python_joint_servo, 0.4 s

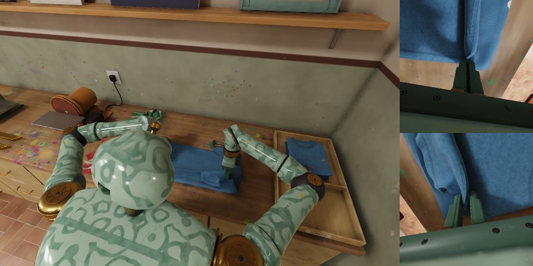R joints 102 39 -86 104 -122 119 -64, 476 -162 38, -17 1 -99, 99 1 -17, 14. L joints 98 46 -83 116 139 -121 22, 435 189 37, -17 -1 -99, -99 0 17, 2. Torso joints 219. Base. Camera -14 -197 738, 69 23 -68, 30 -95 -1
right.servo_j([1.774, 0.674, -1.502, 1.824, -2.133, 2.080, -1.123])
right.gripper.move(0.014)
left.servo_j([1.719, 0.811, -1.441, 2.019, 2.432, -2.112, 0.379])
left.gripper.move(0.002)
torso.move(0.219)
base.move(0.000, 0.000, 0.000)

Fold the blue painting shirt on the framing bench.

right.servo_j([1.775, 0.667, -1.507, 1.804, -2.130, 2.080, -1.136])
right.gripper.move(0.027)
left.servo_j([1.712, 0.810, -1.442, 2.015, 2.424, -2.109, 0.373])
left.gripper.move(0.000)
